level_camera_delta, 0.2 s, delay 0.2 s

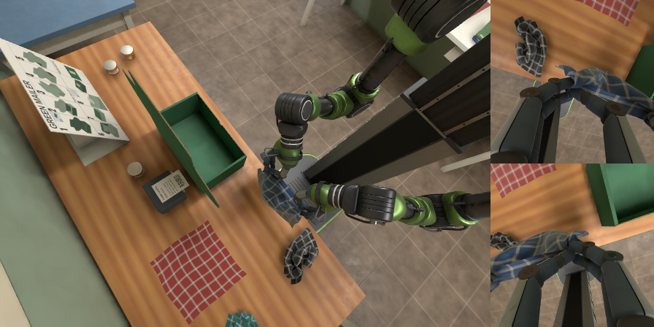R 171 700 223, -18 97 -14, -38 7 92, 0, tips 0 -4 141, 12 4 144, -12 6 145. L 264 699 97, -18 97 -13, -78 -7 62, 0, tips 0 5 141, 12 -6 144, -12 -5 144. Base. Camera 934, 11 94 32, 99 -12 0

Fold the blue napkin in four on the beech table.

R494468500499500503500t500519489i500486491m500482490 L500469493497500502501t500480488i500518491m500515492 B500500500
